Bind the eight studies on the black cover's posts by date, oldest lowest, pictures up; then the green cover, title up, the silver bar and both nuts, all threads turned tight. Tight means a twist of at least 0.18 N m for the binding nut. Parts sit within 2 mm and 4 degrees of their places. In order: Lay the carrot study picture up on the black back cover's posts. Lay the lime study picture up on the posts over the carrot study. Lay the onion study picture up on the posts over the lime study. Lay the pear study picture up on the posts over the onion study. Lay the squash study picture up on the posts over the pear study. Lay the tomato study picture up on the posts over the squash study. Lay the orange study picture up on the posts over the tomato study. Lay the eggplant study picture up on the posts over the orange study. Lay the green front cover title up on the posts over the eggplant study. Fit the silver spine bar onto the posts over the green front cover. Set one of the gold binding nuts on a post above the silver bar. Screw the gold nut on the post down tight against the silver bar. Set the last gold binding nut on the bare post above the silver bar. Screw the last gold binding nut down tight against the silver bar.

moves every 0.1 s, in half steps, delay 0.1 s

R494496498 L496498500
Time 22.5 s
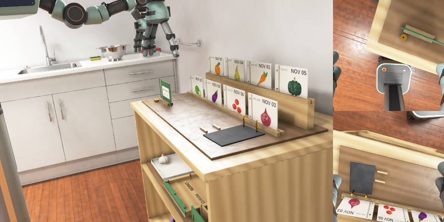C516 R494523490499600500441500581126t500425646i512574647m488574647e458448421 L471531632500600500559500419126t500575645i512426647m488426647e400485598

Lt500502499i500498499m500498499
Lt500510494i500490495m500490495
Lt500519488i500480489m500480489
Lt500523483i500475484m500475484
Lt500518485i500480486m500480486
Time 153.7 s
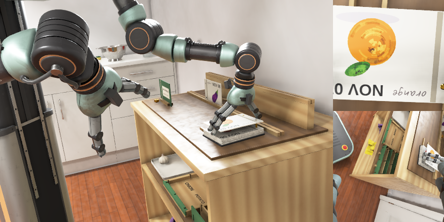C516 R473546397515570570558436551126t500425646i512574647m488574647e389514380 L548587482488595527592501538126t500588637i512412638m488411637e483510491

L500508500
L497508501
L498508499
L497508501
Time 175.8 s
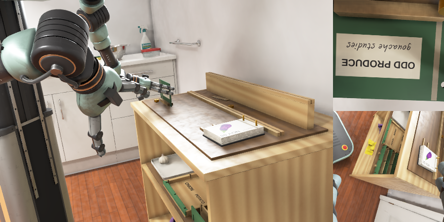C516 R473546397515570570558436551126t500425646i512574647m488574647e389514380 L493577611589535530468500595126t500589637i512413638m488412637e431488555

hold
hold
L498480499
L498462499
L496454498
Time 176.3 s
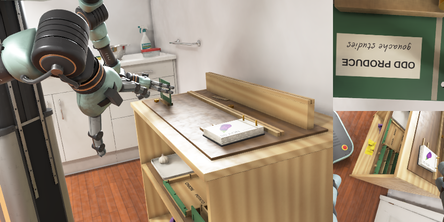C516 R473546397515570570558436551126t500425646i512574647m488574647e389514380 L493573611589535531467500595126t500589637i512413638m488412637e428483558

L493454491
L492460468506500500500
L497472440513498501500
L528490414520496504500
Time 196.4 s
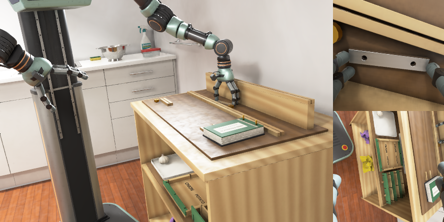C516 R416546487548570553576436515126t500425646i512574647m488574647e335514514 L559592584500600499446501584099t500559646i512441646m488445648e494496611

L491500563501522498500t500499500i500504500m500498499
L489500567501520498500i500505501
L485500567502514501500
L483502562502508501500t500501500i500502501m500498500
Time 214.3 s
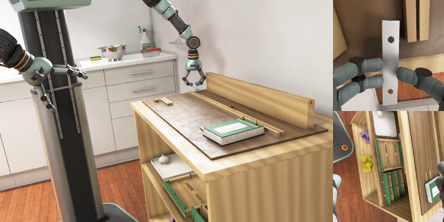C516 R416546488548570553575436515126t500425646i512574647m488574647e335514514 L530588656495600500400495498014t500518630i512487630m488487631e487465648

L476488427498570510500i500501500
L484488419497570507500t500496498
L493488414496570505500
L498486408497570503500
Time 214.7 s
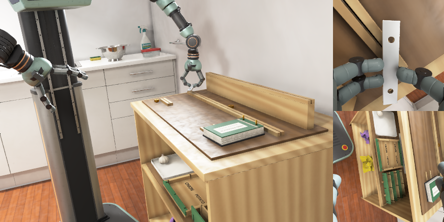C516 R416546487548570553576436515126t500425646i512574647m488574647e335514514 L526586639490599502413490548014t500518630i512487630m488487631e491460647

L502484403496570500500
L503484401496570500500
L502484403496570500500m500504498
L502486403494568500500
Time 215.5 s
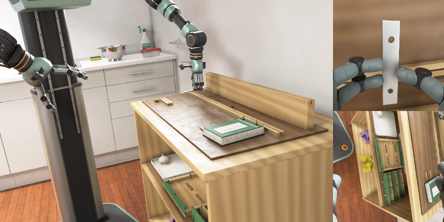C516 R416546487548570553576436515126t500425646i512574647m488574647e335514514 L528581597494600505497495600014t500518630i512487630m488487631e489474641

L504486393497570497500
L505486396498568495500
L505486391498570495500
L502484392500572496500
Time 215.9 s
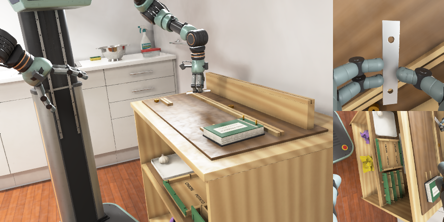C516 R416546487548570553576436515126t500425646i512574647m488574647e335514514 L530578574499600505547496588014t500518630i512487630m488487631e483492629

L499486395500570494500
L497486394500570494500
L496486396500570496500
L497484394500570496500
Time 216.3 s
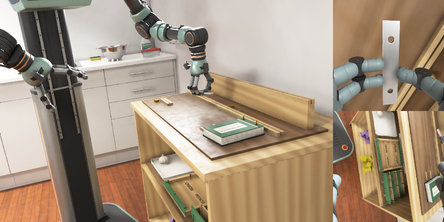C516 R416546487548570553576436515126t500425646i512574647m488574647e335514514 L530575552505600504584493554014t500518630i512487630m488487631e478506611

L498484393500570494500
L498484393500570494500
L498486397500568494500
L496488416500556494500
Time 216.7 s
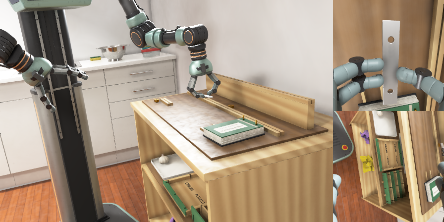C516 R416546487548570553576436515126t500425646i512574647m488574647e335514514 L531572527511599500599489501014t500518630i512487630m488487631e473512589

L497490445500538496500
L499494471501522498500
hold
hold
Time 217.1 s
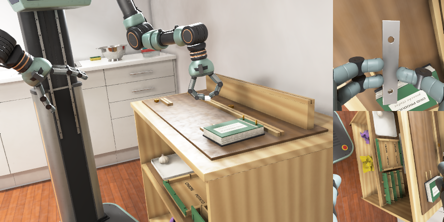C516 R416546487548570553576436515126t500425646i512574647m488574647e335514514 L531572521512599499598488487014t500518630i512487630m488487631e472513582

L498498504
hold
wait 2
L498498504
hold
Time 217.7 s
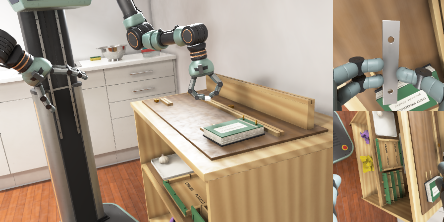C516 R416546487548570553576436515126t500425646i512574647m488574647e335514514 L531572521512599499598488488014t500518630i512487630m488487631e472513582

hold
L499498502
hold
B502499501
B507495505
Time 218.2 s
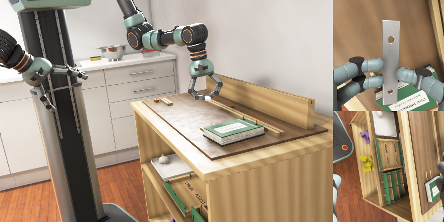C516 R416546487548570553576436515126t500425646i512574647m488574647e335514514 L531572522512599499599488488014t500518630i512487630m488487631e472513583

B514490512
B521484518
B529479523
B536473528
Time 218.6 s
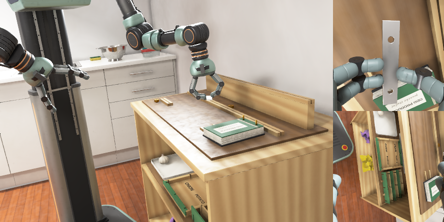C516 R419546481546570555575436518126t500425646i512574647m488574647e338514501 L533572520512599499599488492014t500518630i512487630m488487631e471513576

B541470533
B547467538
B551465541
B554462543
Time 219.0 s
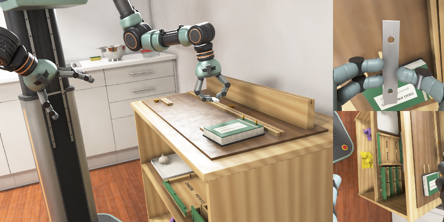C516 R429546461540570559573436526126t500425646i512574647m488574647e346514472 L537571511512599501599488502014t500518630i512487630m488487631e471513561

B557460546
B557460546
B558460547
B557460546
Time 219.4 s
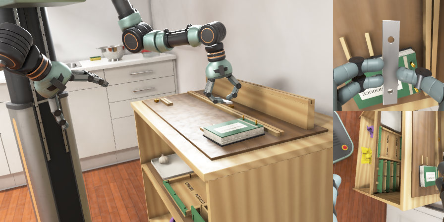C516 R445546437532570564569436535126t500425646i512574647m488574647e361514438 L546572502512599502598488515014t500518630i512487630m488487631e473513543

B556461545
B553463543
B550465540
B543469535
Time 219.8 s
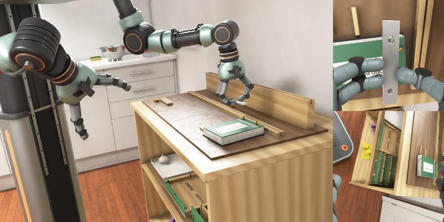C516 R465546415522570568563436545126t500425646i512574647m488574647e380514407 L556572494511599504595488529014t500518630i512487630m488487631e477513526

B538473531
B532477527
B526481522
B519486516
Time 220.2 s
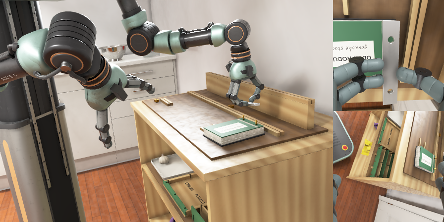C516 R477546405517570570559436549126t500425646i512574647m488574647e393514389 L561572490511599505592488536014t500518630i512487630m488487631e480513516

B511491509
hold
hold
hold
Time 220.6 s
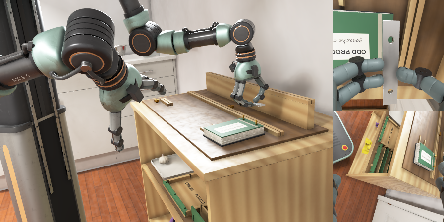C516 R481546402515570570558436551126t500425646i512574647m488574647e396514386 L563572489511599505592488538014t500518630i512487630m488487631e481513513

hold
hold
Lt500495497i500500501m500505498
hold
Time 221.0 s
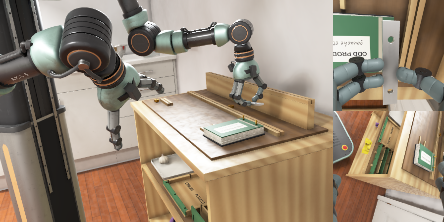C516 R480546403515570570558436551126t500425646i512574647m488574647e396514386 L563572490511599505592488538014t500518630i512487630m488487631e481513513

hold
hold
hold
L497502501
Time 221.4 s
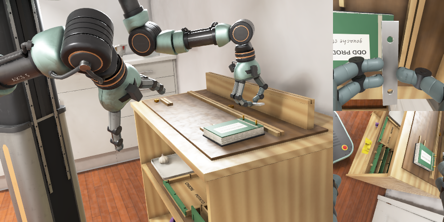C516 R480546402515570570558436551126t500425646i512574647m488574647e396514386 L563572489511599505592488538014t500518630i512486631m488487631e481513513

L498522506
L497542512
L495546511
L498536506
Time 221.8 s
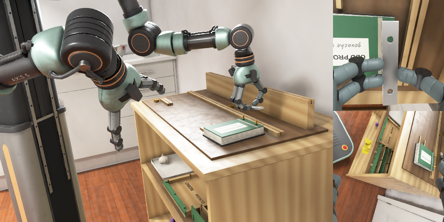C516 R481546402515570570558436551126t500425646i512574647m488574647e396514386 L562579491511599505592488538014t500518630i512486631m488487631e481513513

L497520501
hold
hold
hold
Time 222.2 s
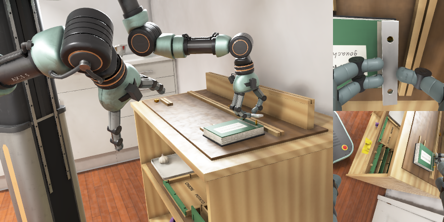C516 R481546402515570570558436551126t500425646i512574647m488574647e396514386 L562582491511599505592488538014t500518630i512486631m488487631e481513513

L498498499504502502500t500496498i500501499
L498500499510504507500
L498500499517504511500
L498498499521504513500
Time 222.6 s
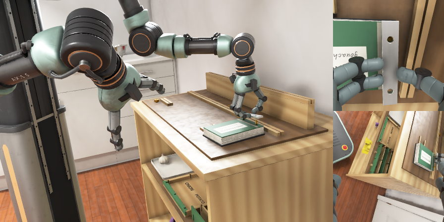C516 R481546402515570570558436551126t500425646i512574647m488574647e396514386 L562582492505599513593490535014t500518630i512486631m488487631e483512509

L499500497516504509500
L498504499509502504500
L497506501
L497506501
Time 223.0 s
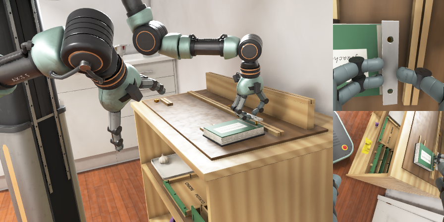C516 R481546402515570570558436551126t500425646i512574647m488574647e396514386 L562583491502598519594491533014t500518630i512486631m488487631e486512504

L497506501
L497508501
L498508499
L500506500
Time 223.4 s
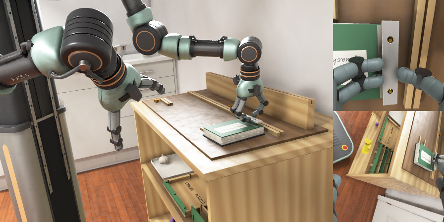C516 R481546402515570570558436551126t500425646i512574647m488574647e396514386 L562586491503598519594491533014t500518630i512486631m488487631e486512504

L499506502
L497506501
L497504501
hold
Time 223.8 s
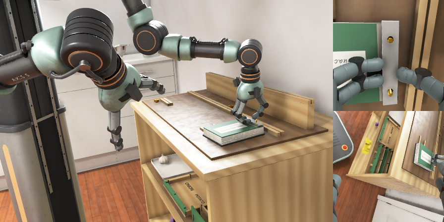C516 R481546402515570570558436551126t500425646i512574647m488574647e396514386 L562587491503598519594491533014t500518630i512486631m488487631e486512504

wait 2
Lt500498499m500503499
Lt500499500i500501500m500501500
Lt500502500i500498500m500498500
Lt500503500i500497500m500497500
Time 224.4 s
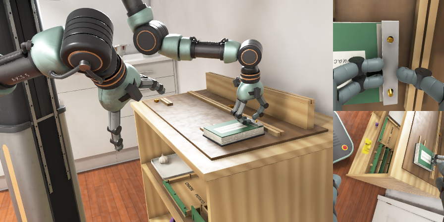C516 R481546402515570570558436551126t500425646i512574647m488574647e396514386 L562587491503598519594491533016t500519630i512486631m488486631e486512504

Lt500505500i500495500m500495500
Lt500503500i500495500m500494500
Lt500501500i500496500
hold
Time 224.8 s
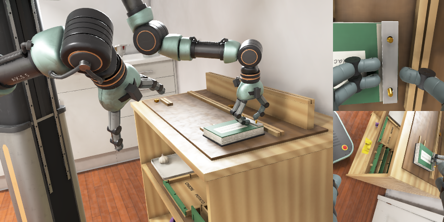C516 R481546402515570570558436551126t500425646i512574647m488574647e396514386 L562587491503598519594491533025t500522630i512480631m488480631e486512504

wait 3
Lt500499500
Lm500500499
hold
hold
L499470508498494499500t500506500i500493500m500493500
L498444521498484499500
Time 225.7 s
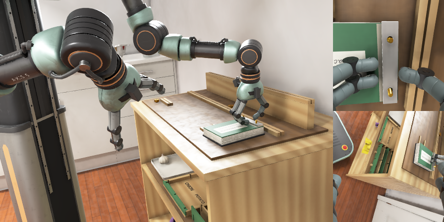C516 R481546402515570570558436551126t500425646i512574647m488574647e396514386 L562583493503598519593491536029t500524630i512477631m488477631e486512505

L499448549496464498500
L499468580493444495500m500498500
L499488600492434494500
L500500604493432495500
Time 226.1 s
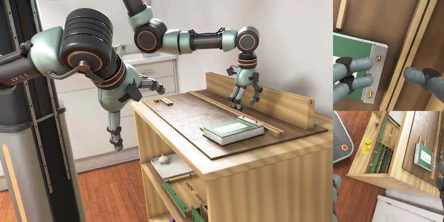C516 R480546402515570570558436551126t500425646i512574647m488574647e396514386 L562578509499599515571490570037t500527630i512473631m488474631e486510519

L500508608493430495500
L499512606493432495500
L499516606493432495500
L500516604494430493500
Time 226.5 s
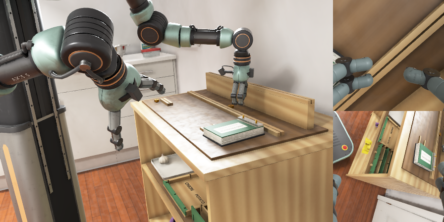C516 R481546402515570570558436551126t500425646i512574647m488574647e396514386 L562581532496600508527493596037t500527630i512473631m488474631e488503536

L500516604494432493500
L499518606493432495500
L499520601494434493500
L498520597494436493500
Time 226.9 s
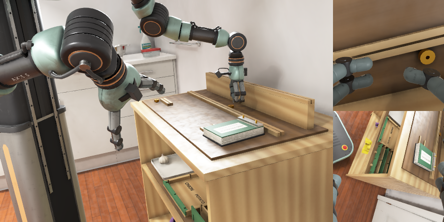C516 R481546403515570570558436551126t500425646i512574647m488574647e396514386 L562585553498600502478497597037t500527630i512473631m488474631e490496545

L499518575496448494500
L498512556497462497500
L497506527499482497500
hold
